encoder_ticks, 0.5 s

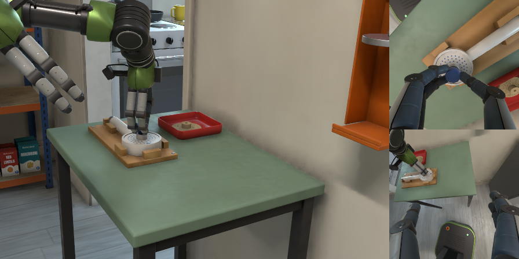R joints -9 -25 127 54 -76 67, 404 -55 1092, 57 29 -77, 31 -94 -13, 126, tips 0 -75 146, 12 74 147, -12 74 147. L joints -8 15 69 -39 -74 -100, 573 217 919, -1 0 -100, 43 90 -1, 16, tips 0 17 144, 12 -17 146, -12 -16 146. Torso joints 830. Base. Camera 440 -747 1256, 24 91 -33, 97 -24 3
1946,1765,3499,2658,1188,2814,126,0,-75,146,12,74,147,-12,74,147,1956,2215,2833,1600,1205,915,16,0,17,144,12,-17,146,-12,-16,146,830,0,0,2048

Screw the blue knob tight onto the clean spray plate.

1944,1765,3499,2658,1189,2815,126,0,-75,146,12,74,147,-12,74,147,1974,2165,2900,1664,1359,676,1,0,-11,128,12,8,134,-12,8,135,830,0,0,2048
